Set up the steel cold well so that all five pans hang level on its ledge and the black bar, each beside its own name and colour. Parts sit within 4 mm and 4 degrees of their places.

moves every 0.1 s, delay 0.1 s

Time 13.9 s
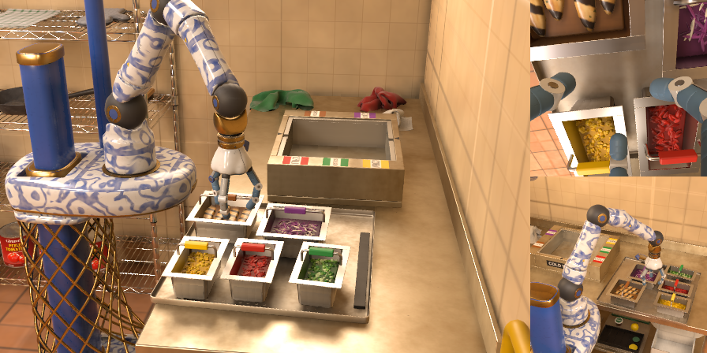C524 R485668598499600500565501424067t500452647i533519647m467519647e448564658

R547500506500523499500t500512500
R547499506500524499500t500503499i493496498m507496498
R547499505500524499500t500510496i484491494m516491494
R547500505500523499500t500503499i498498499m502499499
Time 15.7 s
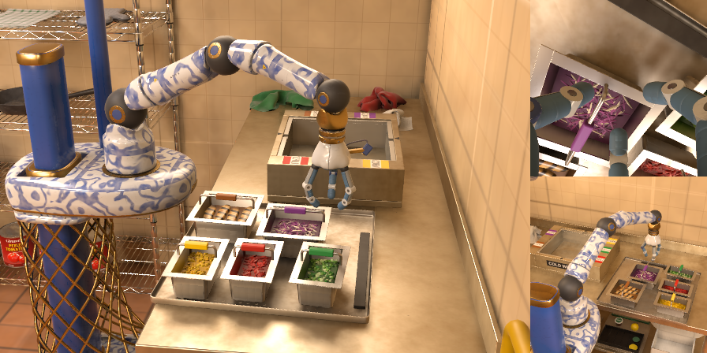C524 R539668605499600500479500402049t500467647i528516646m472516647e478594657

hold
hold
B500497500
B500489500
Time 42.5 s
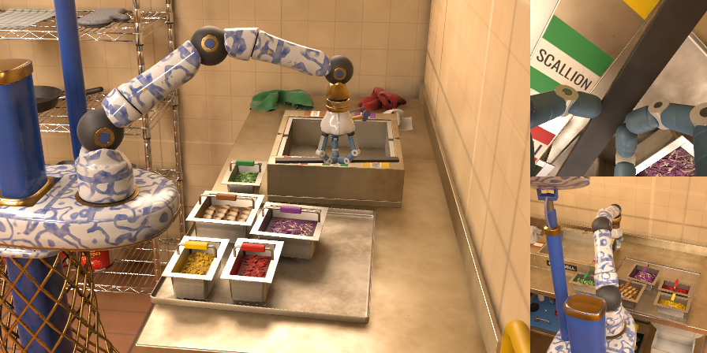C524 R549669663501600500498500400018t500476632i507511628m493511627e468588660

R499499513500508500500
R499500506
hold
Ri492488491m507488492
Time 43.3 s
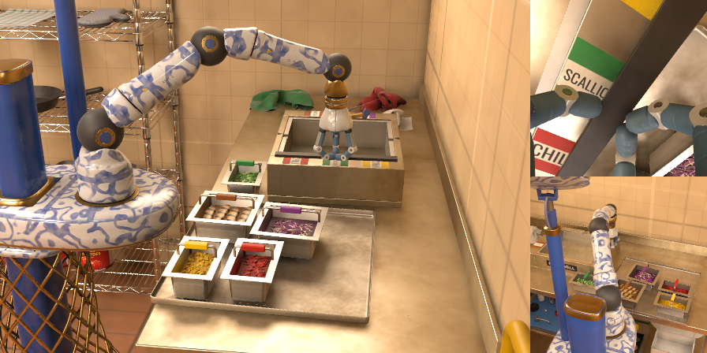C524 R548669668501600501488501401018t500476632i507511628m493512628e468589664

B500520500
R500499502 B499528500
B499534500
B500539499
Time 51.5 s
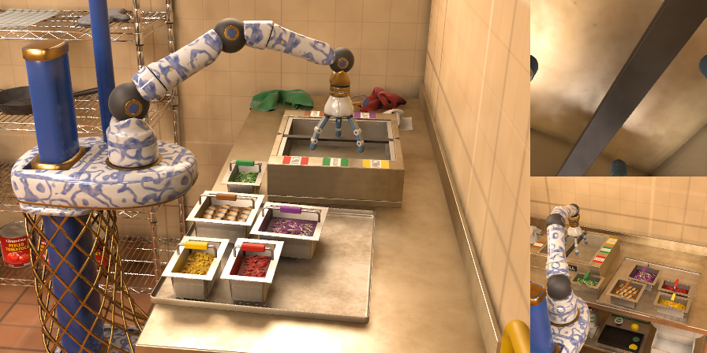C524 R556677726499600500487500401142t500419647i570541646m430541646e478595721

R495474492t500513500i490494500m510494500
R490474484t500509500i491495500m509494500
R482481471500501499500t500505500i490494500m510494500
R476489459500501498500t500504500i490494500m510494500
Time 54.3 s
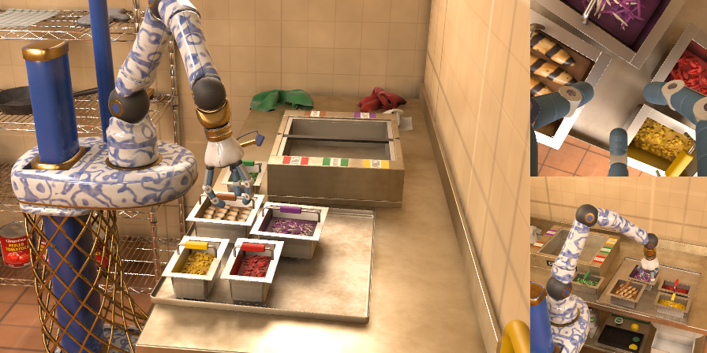C524 R481665597520598497485500401050t500467646i528517646m472516647e443564666

R473500454499501498500
R473501454499500498500
R474503456499500498500e499517471
R475504458498501498500
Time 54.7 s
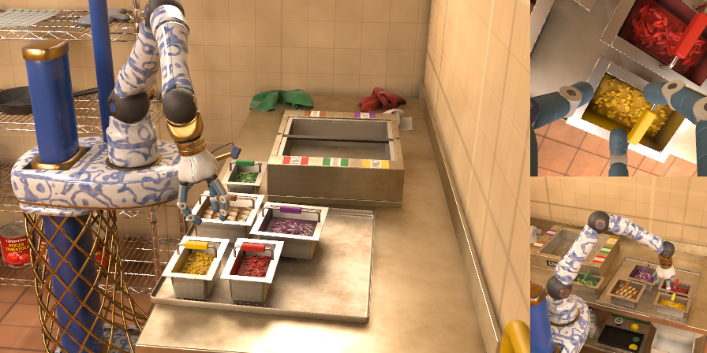C524 R470665579523597497484500401050t500467646i528517646m472516647e442569656

R481506468498501498500
R487508479
R494505490
hold
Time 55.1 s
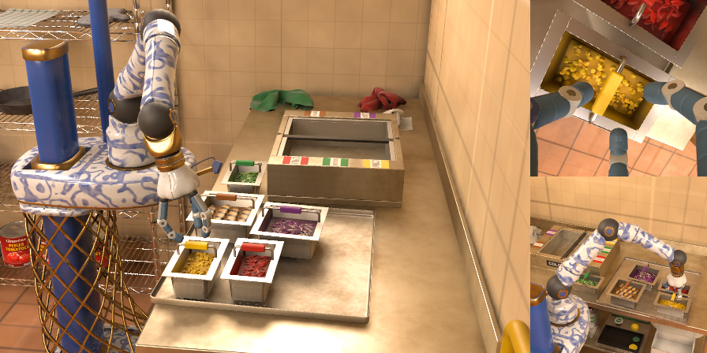C524 R463668567525597495483500401050t500467646i528517646m472516647e441575645

hold
hold
R501509502t500502500i498499500m503499500
R501517505501499500500t500508500i493496500m507496500
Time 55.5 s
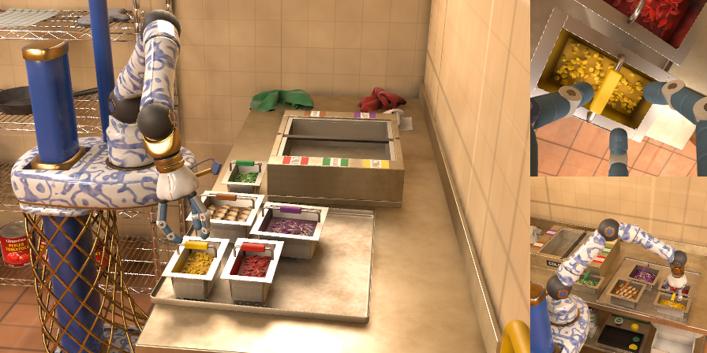C524 R463670567525597495484499401049t500467646i528516646m472516647e441576644

R501520504t500512500i490494500m510494500
R500519501t500512500i490494500m511494500
R500511500t500512500i490494500m511494500
Ri492495500
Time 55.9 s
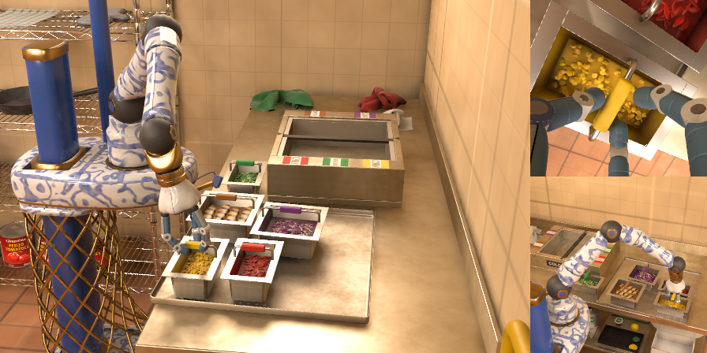C524 R463677568525597496484500401027t500479647i519511647m482511647e442578643

Rt500503498i496497497m504497497
R500501500t500507495i490494493m509493493
Rt500513491i484490488m516489488
Rt500515492
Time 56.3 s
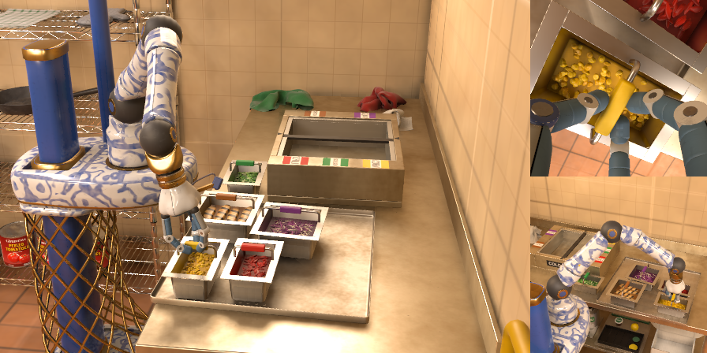C524 R463678568525597496484500401015t500482646i511508644m489508644e442578642

R499497500t500517492i490490494m511489493
R499491500i495490496m507490495
R500482501m506489495
R502469503t500517491i496489495
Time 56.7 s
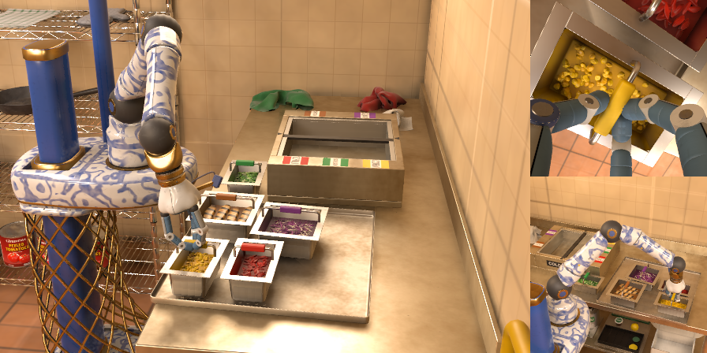C524 R463674568525597496484500401009t500483646i507507642m493507643e441577644

R504458506
R510454513i496488495m506488494
R517455520
R523462528i497488496m505488495
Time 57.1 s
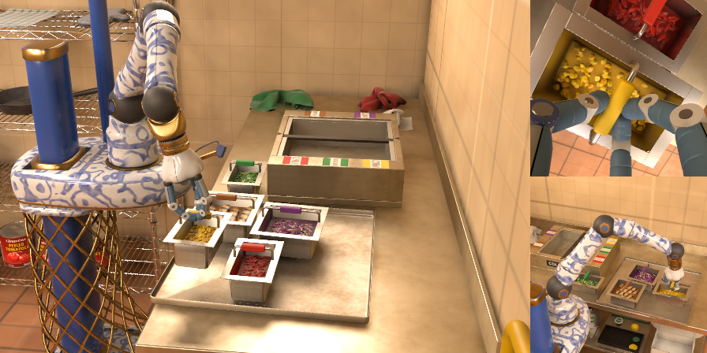C524 R466658572525597496484500401009t500483646i507507642m493507643e440571650

R528472534
R532482538t500516492i490491493m511491492
R534489540
R534494540
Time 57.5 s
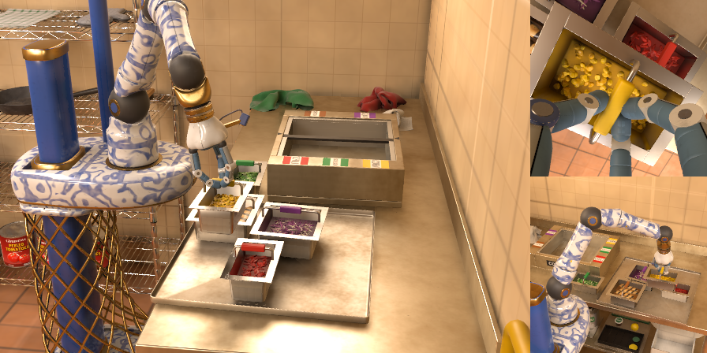C524 R479647587525597495484499401009t500482646i507507643m494507643e439564663

R534497541
R535498541
R535499541501499499500
R534499541
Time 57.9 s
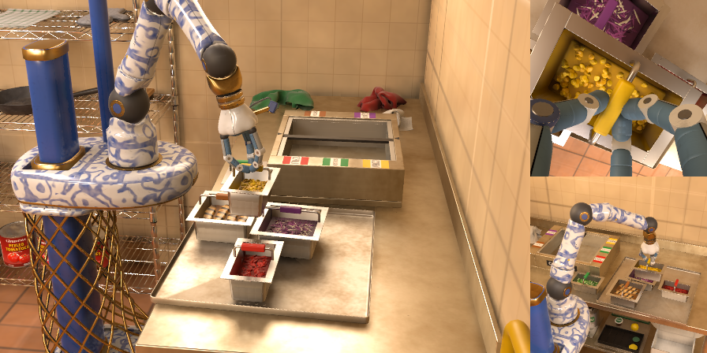C524 R495646605525597495484499401008t500482646i506507642m494507643e439560674

R534499541
R534498541
R535498540
R535499541
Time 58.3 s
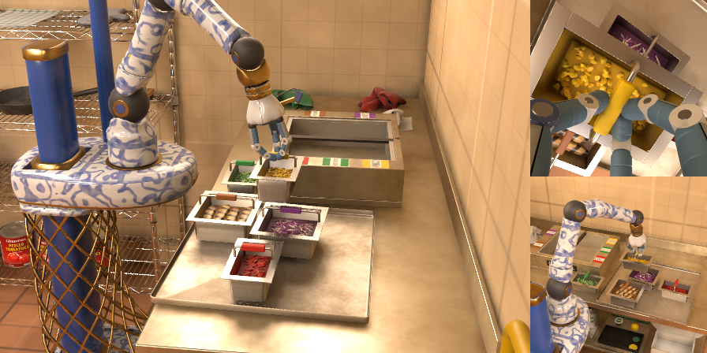C524 R510646623525597496485499401008t500482646i506507642m494507643e441559681

R534499541
R534498540
R534498540500499500500
R534499541e516507516
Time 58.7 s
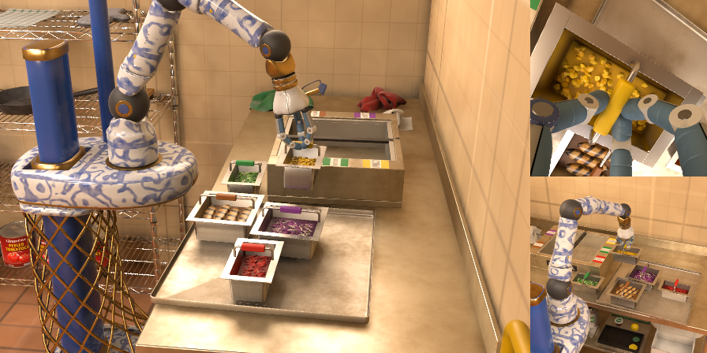C524 R526646641525597496485499401008t500482646i506507642m494507643e445560687

R534498541
R534498541
R534499541
R534499541
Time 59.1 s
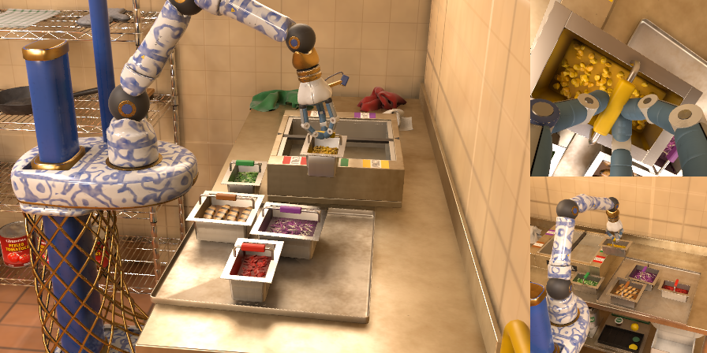C524 R541646660525597495486499401008t500482646i506507642m494507643e453564694

R534498541
R534498541501499499500
R534499540
R534499540
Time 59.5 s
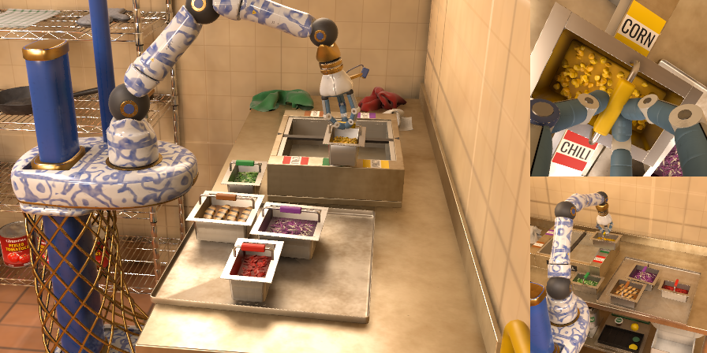C524 R559646680525597496486499401008t500482646i506507642m494507643e465573702

R534498540
R531498538
R527498534500499499500
R521498524
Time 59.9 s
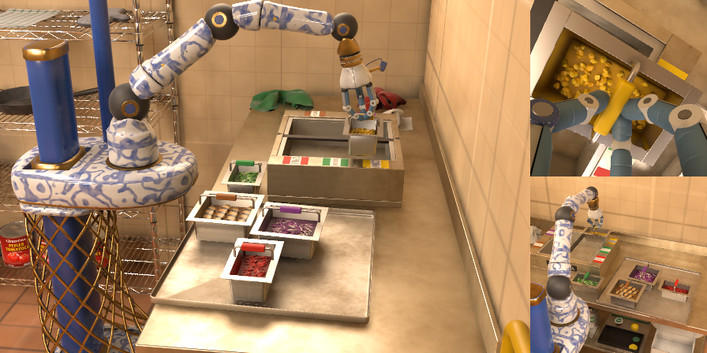C524 R571647695525597496487499401008t500482646i506507642m494507643e473582706

R514498515
R506498507
hold
R499498500
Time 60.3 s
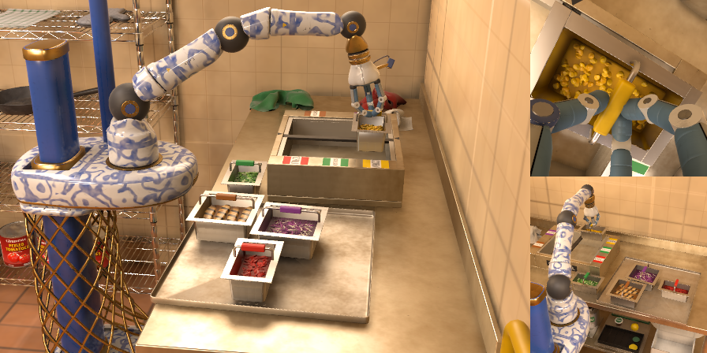C524 R577647701525597496487499401008t500482646i506507642m494507643e479591707

Ri491490492m509490492
R500499500
R501500499502499499500
R502502499503498499500
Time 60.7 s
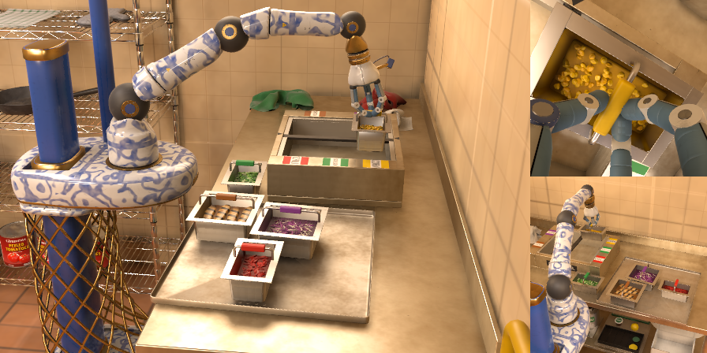C524 R577647701526597497487500401008t500482646i506507642m494507642e479591707

R503511499503499499500
R504522500503499499500
R506529499
R506530498
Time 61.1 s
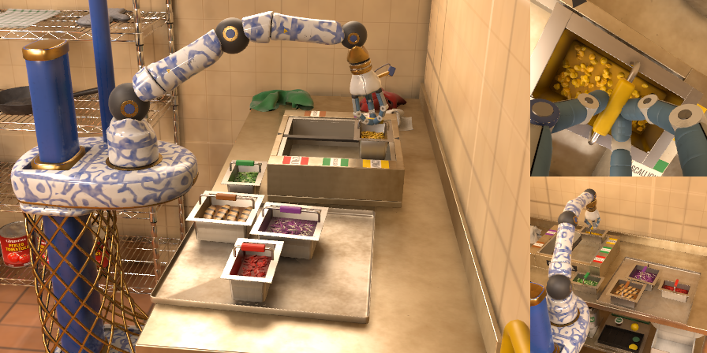C524 R579656701527596501489504401008t500482646i506507642m494507642e481593705

R504525499
R502518500
R500511500
R500508500i492489493
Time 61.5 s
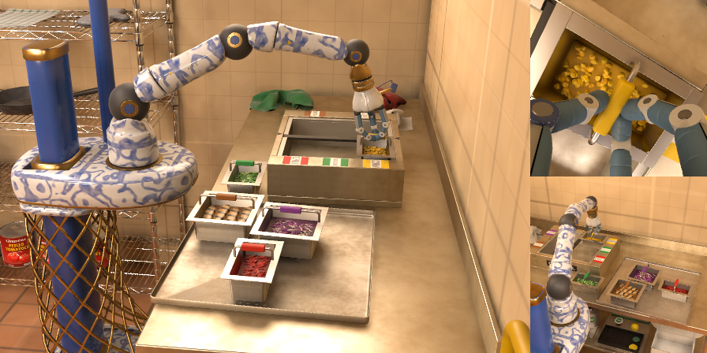C524 R580665701527596501489504401008t500482646i506507642m494507642e482596705

R500504500
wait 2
R500500500t500509496i496495497m505495497
Rt500501500i499500500m501500500
Rt500499500i501500500m499500500
Rt500498500i501501500m498500500
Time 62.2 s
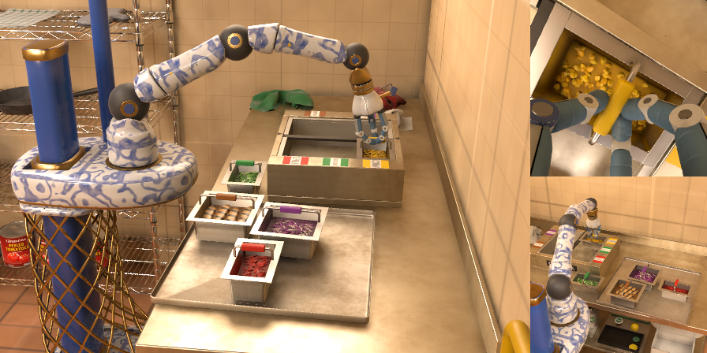C524 R580667701527596501489504401011t500480647i507508643m493508643e482596706

Ri502501500m498500500
Rt500498500i503501500m497501500
Rt500491500i513505502m487506502
Rt500487500i518507503m478510503
Rt500490500i516507503m482507503
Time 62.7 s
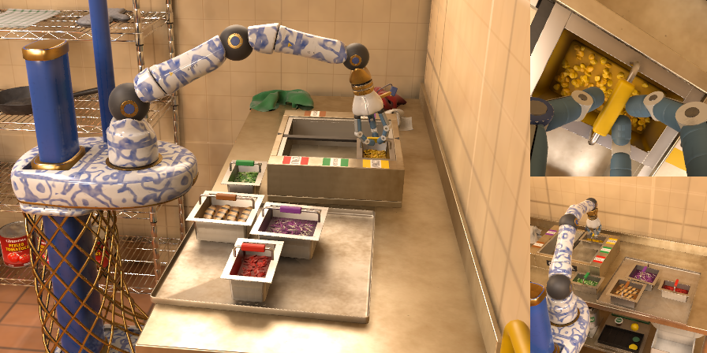C524 R580667701527596501489504401031t500472647i517512644m482513645e482596706

Ri510504502m490504502
Ri505502501
Ri503501501
Rm499500500
hold
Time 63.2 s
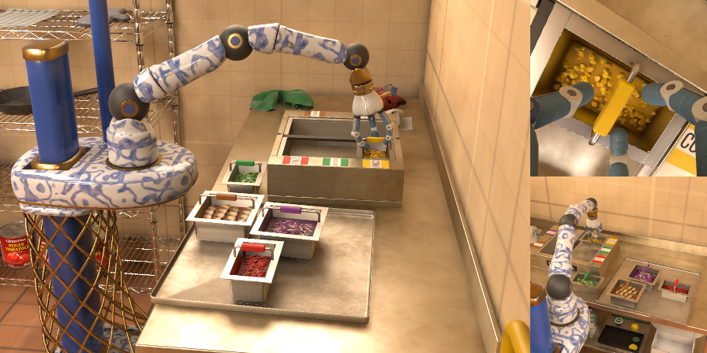C524 R580667701527596501489504401049t500467647i528516647m472516647e482596706

hold
R499490500
R498482499
R492481494
R483485488
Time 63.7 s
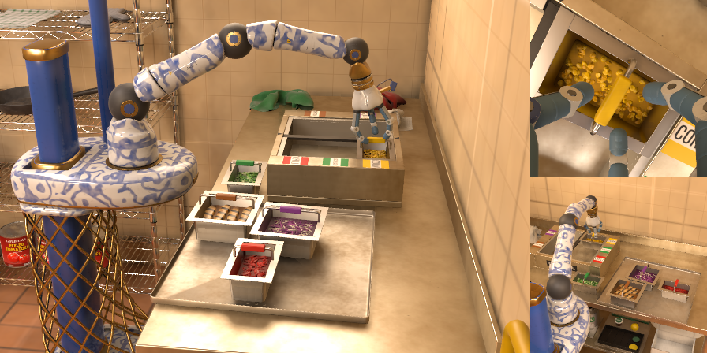C524 R579662700527596501489504401050t500467647i528516647m471516647e482595705

R471492480500501502500
R462498474500501503500
R458502471499501504500
R457503470499501504500
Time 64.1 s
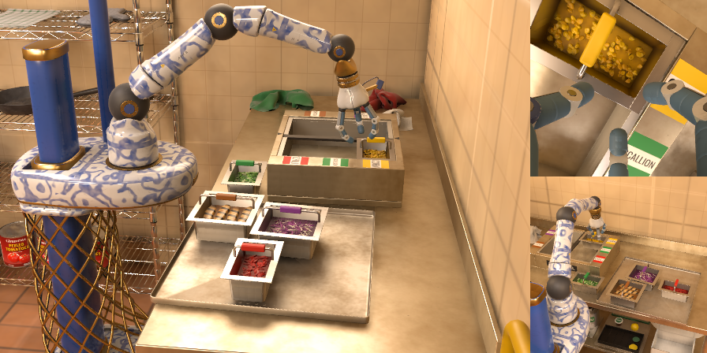C524 R566660691525597501488504401050t500467647i528516647m471516647e473582704

R457504470500501504500
R457504470500501505500
R457504470500501505500
R457504470499501505500
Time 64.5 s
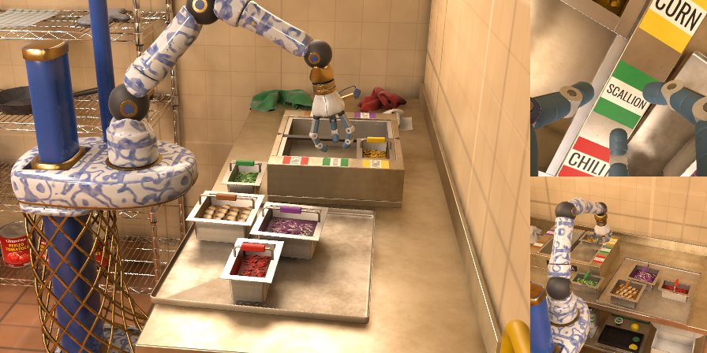C524 R547661678520598501487503401050t500467647i528516647m471516647e462571700

R457504470499501505500
R458504470500501504500
R458504470500501504500
R458504470500501505500
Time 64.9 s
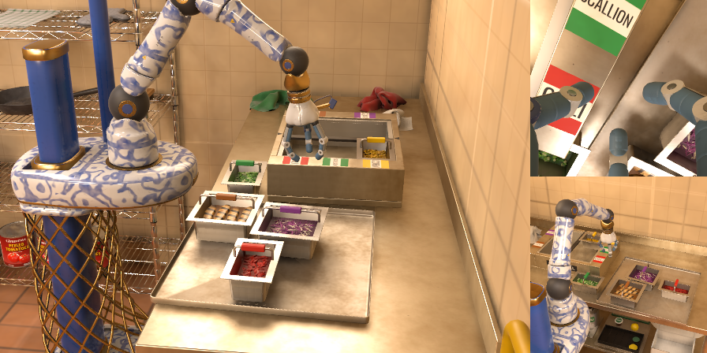C524 R527663665514599500485502401050t500467647i528516647m471516647e453564695

R458504470500501505500
R458504471500501504500
R457504470499501504500
R457504470499501504500
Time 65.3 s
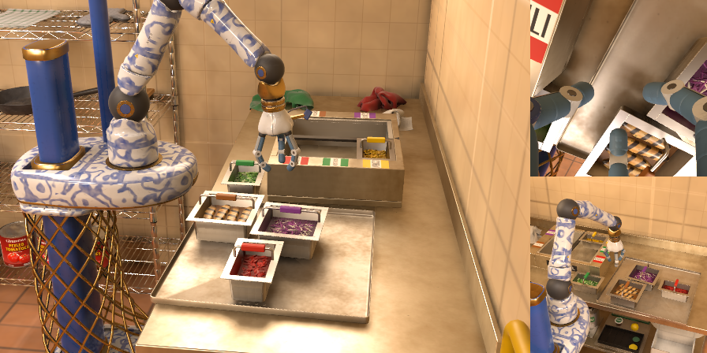C524 R508665651509600500484502401050t500467647i528516647m471516647e446560690

R458504471500501504500
R458505470500501505500
R458504470500501505500
R460504472500501504500
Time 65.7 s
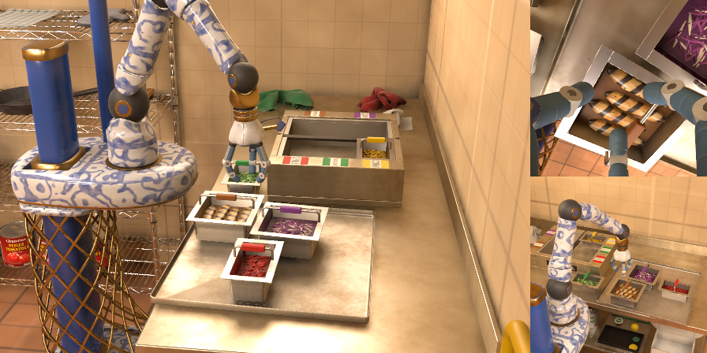C524 R489667638503600500482501402050t500467647i528516647m471516647e440558686

R468503478500501503500
R478502485
R489501492499500502500
hold
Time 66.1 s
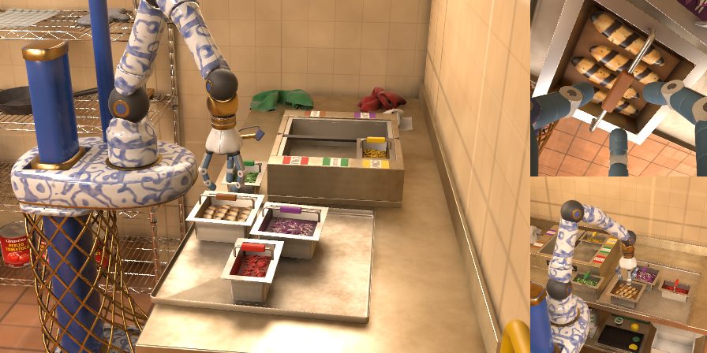C524 R476668630499600500481500402050t500467647i528516647m471516647e437557683

hold
R500500500500500500500
R500500500
R500501500t500503500i498498500m502499500
R500508500t500509500i493496500m507496500
